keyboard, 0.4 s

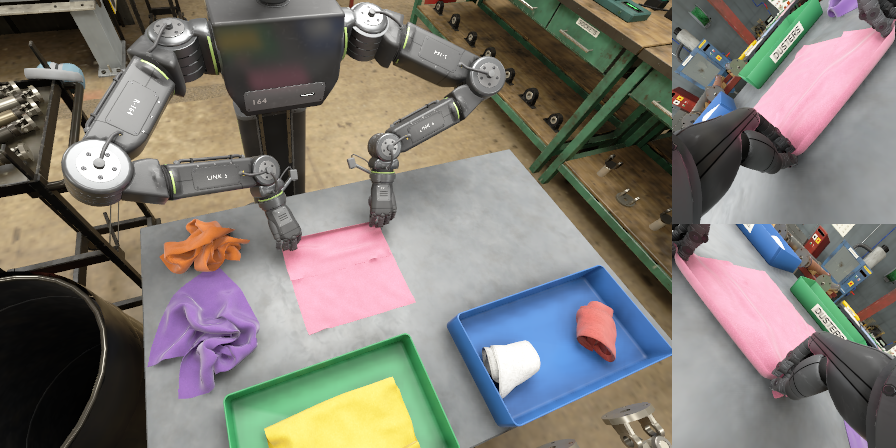R -52 724 416, 4 100 -6, 56 -7 -82, 0, tips 14 31 105, 19 42 105, 3 42 104, -11 38 102, -24 40 92. L 158 724 490, 0 100 -7, -7 7 99, 0, tips 14 -32 105, 18 -43 106, 3 -41 104, -11 -38 102, -23 -40 92. Base. Camera 1563, 7 83 55, 100 -8 0

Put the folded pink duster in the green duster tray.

R> d5 r38 s12 L> d5 r38 s13
